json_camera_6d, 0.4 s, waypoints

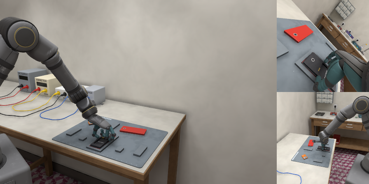R -141 199 860, 0 95 31, 91 14 -40, 30, tips 12 10 91, 13 67 91, 5 38 53. Base. Camera 447, 2 -96 -28
{"arm": {"position": [-0.141, 0.199, 0.860], "rotation": [0.425, -0.279, 0.861, 0.905, 0.136, -0.402], "gripper": 0.030, "thumb": [0.012, 0.010, 0.091], "index": [0.013, 0.067, 0.091], "middle": [0.005, 0.038, 0.053]}, "base": [0.000, 0.000, 0.000]}

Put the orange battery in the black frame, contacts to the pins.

{"arm": {"position": [-0.141, 0.199, 0.860], "rotation": [0.425, -0.280, 0.861, 0.905, 0.135, -0.402], "gripper": 0.034, "thumb": [0.013, 0.008, 0.093], "index": [0.013, 0.071, 0.093], "middle": [0.005, 0.036, 0.059]}, "base": [0.000, 0.000, 0.000]}
